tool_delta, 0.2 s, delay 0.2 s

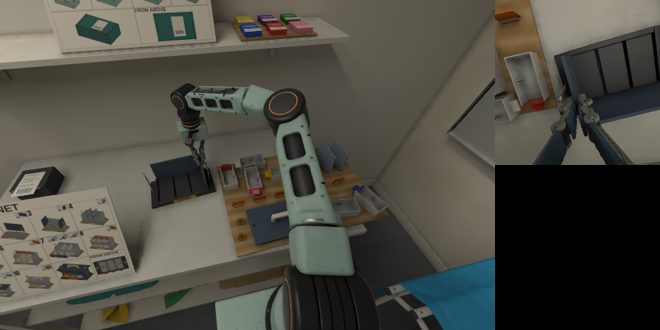R -193 623 605, 0 100 0, -95 0 -32, 5. Base. Head -12 47. Camera 740, 0 73 68, 100 0 0

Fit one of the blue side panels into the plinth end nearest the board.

R500500492500500500495 B500500500
